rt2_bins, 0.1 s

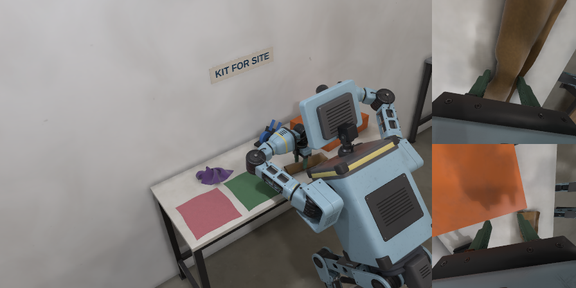R 507 -184 147, -1 0 -100, -100 0 1, 54. L 443 24 26, 1 1 -100, -100 2 -1, 56. Base. Camera -668 1016 1213, 75 -34 -56, -49 -86 -13

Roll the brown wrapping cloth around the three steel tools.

0 128 128 128 128 128 128 129 128 128 129 128 128 128 112 128 128 128
